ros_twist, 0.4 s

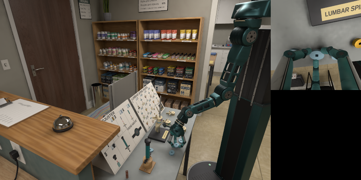R 441 -37 22, 0 0 -100, -100 -9 0, 33, tips 0 -23 152, 22 13 152, -23 13 151. Base. Camera 966 709 780, -29 -88 -37, -95 32 -3

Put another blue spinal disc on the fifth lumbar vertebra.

twist: {linear: {x: -0.005, y: -0.018, z: 0.203}, angular: {x: -0.01, y: 0.00, z: 0.06}}
gripper: {position: 0.018}
thumb: {thumb_x: 0.000, thumb_y: 0.000, thumb_z: 0.000}
index: {index_x: 0.000, index_y: 0.000, index_z: 0.000}
middle: {middle_x: 0.000, middle_y: 0.000, middle_z: 0.000}
cmd_vel: {linear: {x: 0.000, y: 0.000}, angular: {z: 0.000}}
